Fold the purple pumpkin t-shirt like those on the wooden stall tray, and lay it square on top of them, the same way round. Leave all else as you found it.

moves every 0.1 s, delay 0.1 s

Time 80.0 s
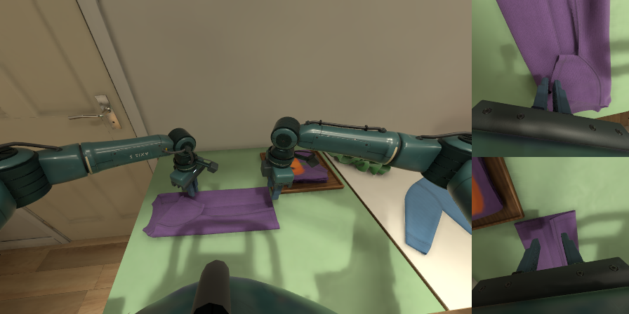C541 R533611337500600500510500401040e601550306 L468622346500600499456500410010e413551298 E494540

R500500500500500500500e501511500 Le497510500
Re501511500 Le498510500
Re501510500 Le498509500
Re501510500 Le498510500
Re500512500 Le498511500
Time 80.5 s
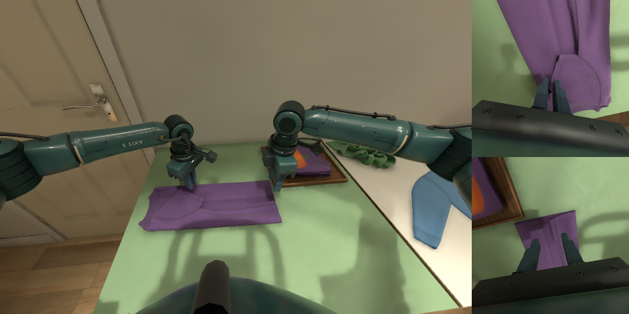C541 R533601338500600501510501401040e602546306 L468612346500600500456500410010e411546298 E494540

R500500500e500511500 Le498509500
R500500500e500509500 Le499508500
R500501499e500507500 L500501500e499507500
R500501500e500505500 Le500506500
Re500505500
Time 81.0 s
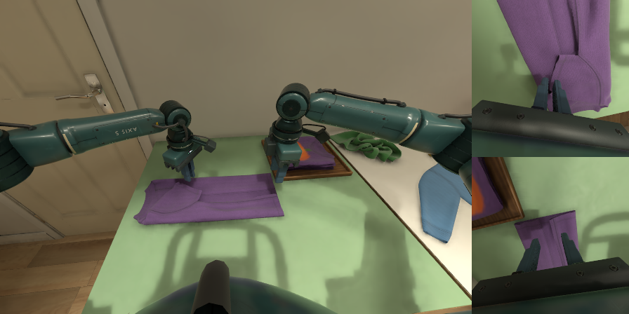C541 R533592338500600501510501401040e602542306 L468603346500600500456500410010e411542297 E494540

hold
hold
hold
hold
R500501498501503500500 L501500501500497500504
R501501496501506501504 L502499502501494500500
